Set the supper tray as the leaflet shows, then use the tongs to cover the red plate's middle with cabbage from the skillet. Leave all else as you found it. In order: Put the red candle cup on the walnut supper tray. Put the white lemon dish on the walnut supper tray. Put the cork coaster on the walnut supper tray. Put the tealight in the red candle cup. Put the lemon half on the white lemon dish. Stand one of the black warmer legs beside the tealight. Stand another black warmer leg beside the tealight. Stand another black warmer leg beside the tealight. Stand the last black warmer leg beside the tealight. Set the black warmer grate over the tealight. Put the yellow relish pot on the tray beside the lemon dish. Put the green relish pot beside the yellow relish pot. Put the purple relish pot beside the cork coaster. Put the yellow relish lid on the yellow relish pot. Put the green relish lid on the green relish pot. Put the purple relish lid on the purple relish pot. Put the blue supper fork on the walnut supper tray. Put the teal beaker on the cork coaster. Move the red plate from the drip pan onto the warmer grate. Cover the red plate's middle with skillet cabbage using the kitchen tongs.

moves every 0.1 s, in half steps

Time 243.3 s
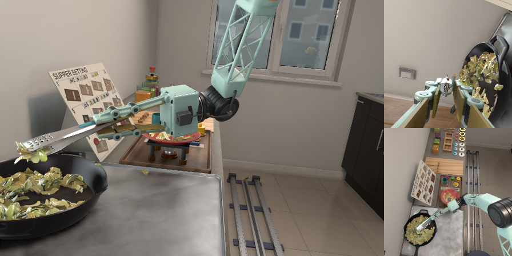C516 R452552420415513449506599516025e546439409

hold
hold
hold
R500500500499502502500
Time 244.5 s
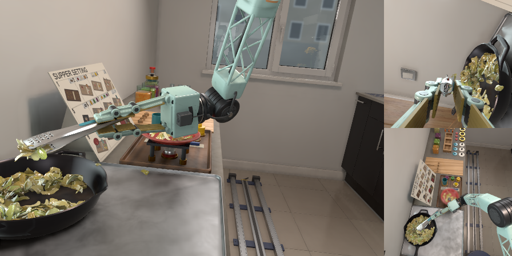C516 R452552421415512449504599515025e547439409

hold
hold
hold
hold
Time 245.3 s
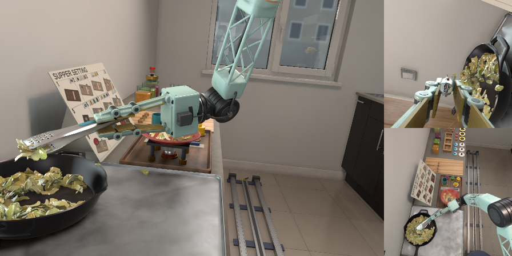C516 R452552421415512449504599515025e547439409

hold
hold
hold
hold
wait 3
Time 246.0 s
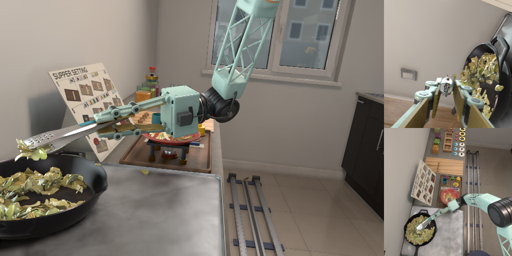C516 R452552421415512449504599515025e547439409

hold
hold
hold
hold
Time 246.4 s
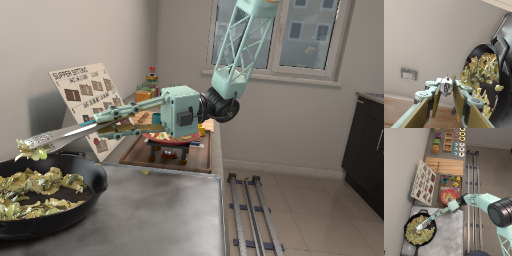C516 R452552421415512449504599515025e547439409

hold
hold
hold
hold
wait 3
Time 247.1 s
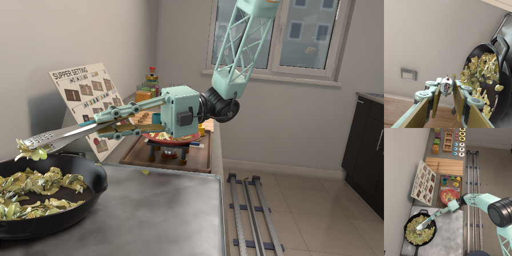C516 R452552421415512449504599515025e547439409

hold
hold
hold
hold
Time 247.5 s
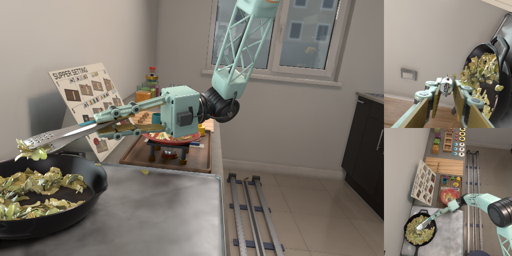C516 R452552421415512449504599515025e547439409

hold
hold
hold
hold
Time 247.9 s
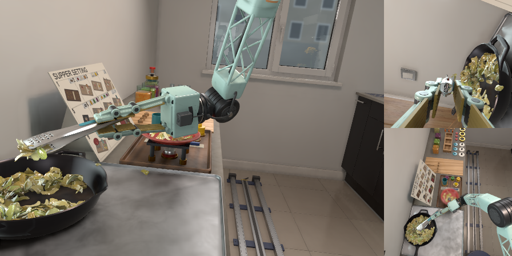C516 R452552421415512449504599515025e547439409

hold
hold
hold
hold
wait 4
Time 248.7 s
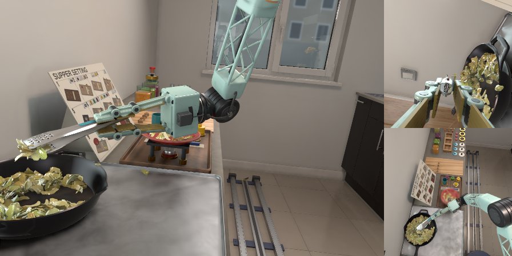C516 R452552421415512449504599515025e547439409

hold
hold
hold
hold
hold
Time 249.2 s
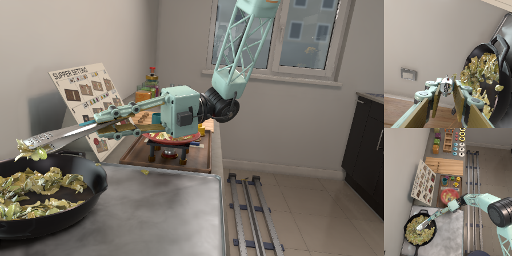C516 R452552421415512449504599515025e547439409

hold
hold
hold
hold
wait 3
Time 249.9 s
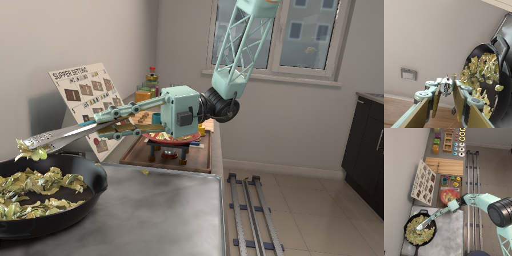C516 R452552421415512449504599515025e547439409

hold
hold
hold
hold
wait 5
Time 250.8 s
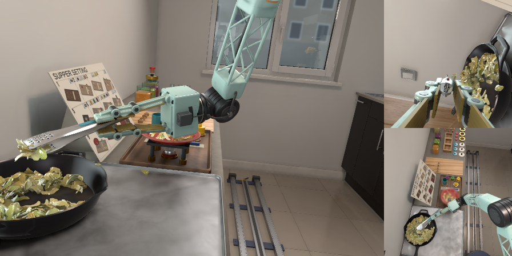C516 R452552421415512449504599515025e547439409

hold
hold
hold
hold
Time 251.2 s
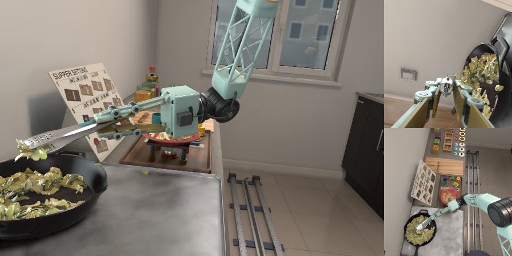C516 R452552421415512449504599515025e547439409

hold
hold
hold
hold
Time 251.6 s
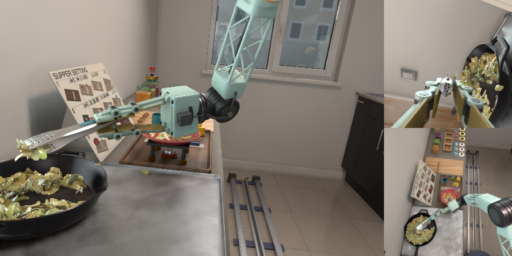C516 R452552421415512449504599515025e547439409

hold
hold
hold
hold
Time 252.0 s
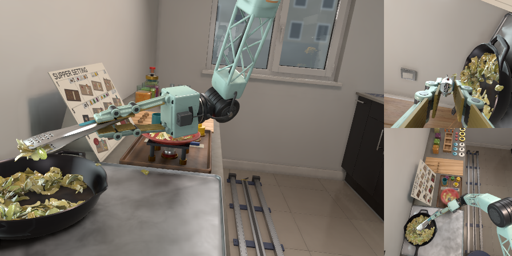C516 R452552421415512449504599515025e547439409

hold
hold
hold
hold
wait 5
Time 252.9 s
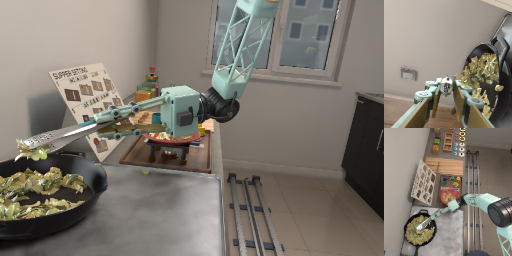C516 R452552421415512449504599515025e547439409

hold
hold
hold
hold
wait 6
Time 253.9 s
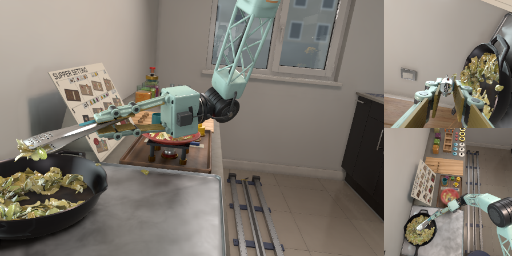C516 R452552421415512449504599515025e547439409

hold
hold
hold
hold
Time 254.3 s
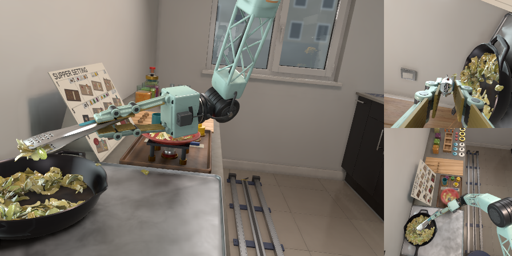C516 R452552421415512449504599515025e547439409

hold
hold
hold
hold
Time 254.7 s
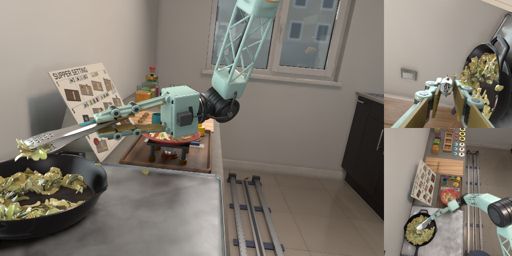C516 R452552421415512449504599515025e547439409

hold
hold
hold
hold
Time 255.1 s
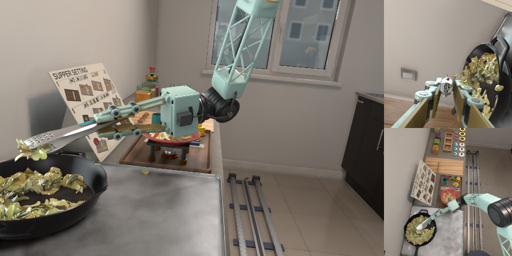C516 R452552421415512449504599515025e547439409

hold
hold
hold
hold
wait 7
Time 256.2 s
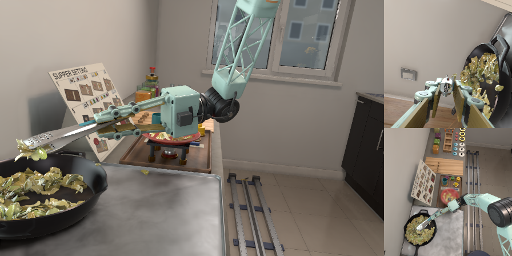C516 R452552421415512449504599515025e547439409

hold
hold
hold
hold
hold
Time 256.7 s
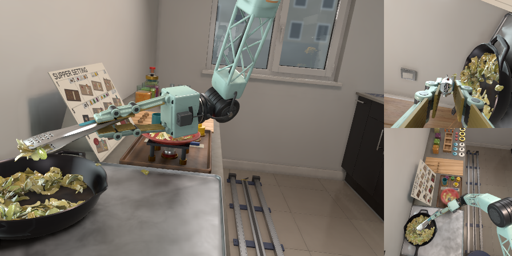C516 R452552421415512449504599515025e547439409

hold
hold
hold
hold
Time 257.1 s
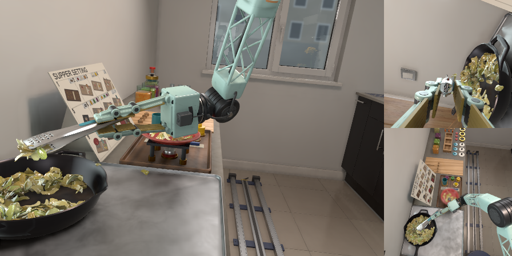C516 R452552421415512449504599515025e547439409

hold
hold
hold
hold
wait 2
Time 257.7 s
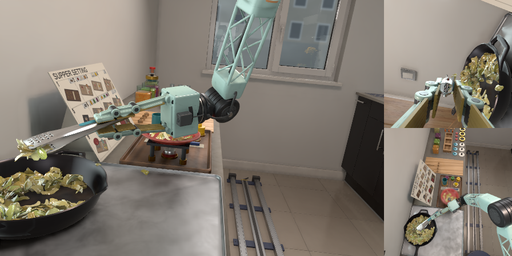C516 R452552421415512449504599515025e547439409

hold
hold
hold
hold
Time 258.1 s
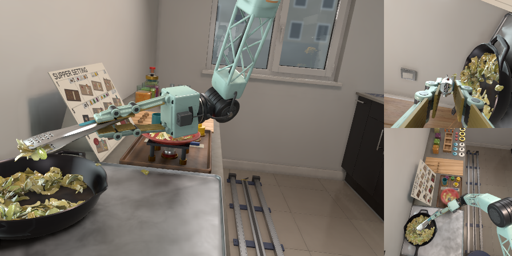C516 R452552421415512449504599515025e547439409

hold
hold
hold
hold
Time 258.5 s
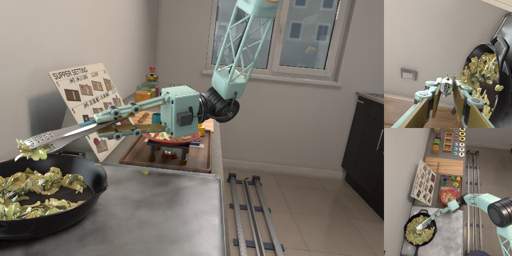C516 R452552421415512449504599515025e547439409

hold
hold
hold
hold
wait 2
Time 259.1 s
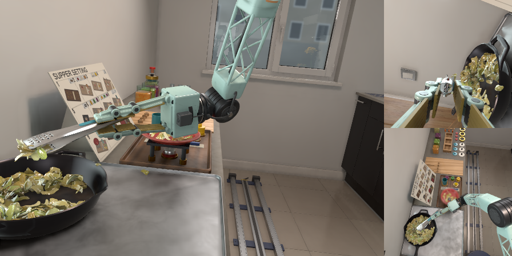C516 R452552421415512449504599515025e547439409

hold
hold
hold
hold
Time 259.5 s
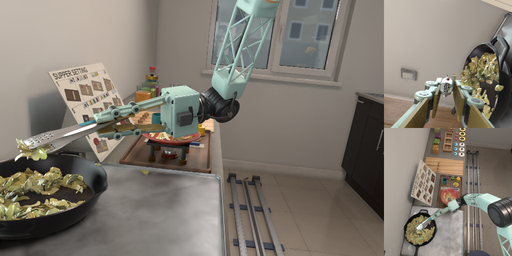C516 R452552421415512449504599515025e547439409

hold
hold
hold
R507498505
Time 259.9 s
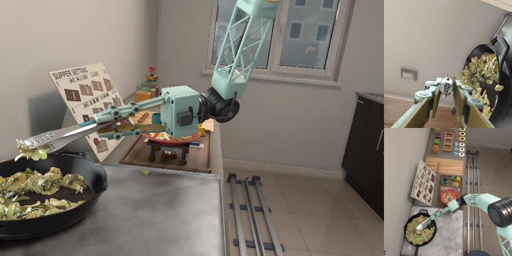C516 R452552421415512449504599515025e547439409

R514496512500502500500
R526492525498504499500
R538488536498504499500
R552484551497506498500
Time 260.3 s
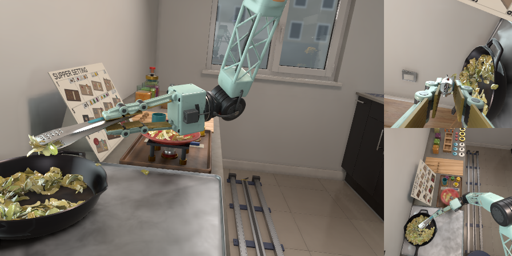C516 R457551426414512451506599515025e551438411

R563482560496508499500
R569480565496508499500
R570484568497508498500
R569484569497506498500
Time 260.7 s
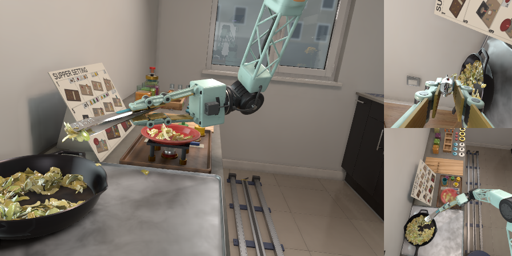C516 R471547439411513456508599512025e564437414

R566488573498504499500
R565492574
R563492575500502500500
R563494575
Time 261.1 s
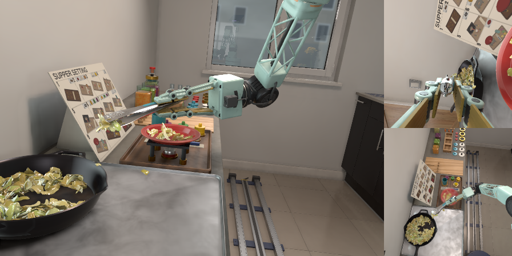C516 R485545455411514457510599511025e575441419

R564496576
R564496576502502501500
R564498576
R563496575
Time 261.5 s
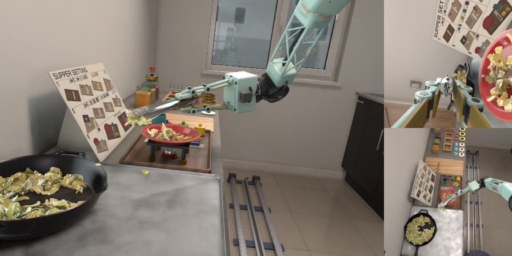C516 R499544471411515456511599512025e584449424

R564498576500504500500
R564496576
R563498575502504501500
R559506573
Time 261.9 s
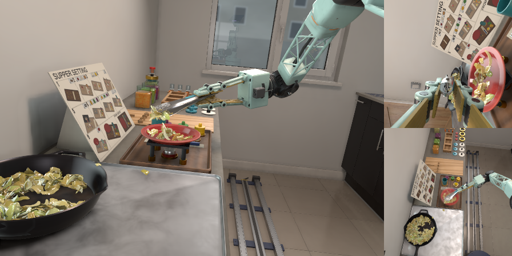C516 R513543488411517457512598513025e593459429

R554512566502502501500
R545516558505504496500
R536516547508504491500
R527516535510504490500
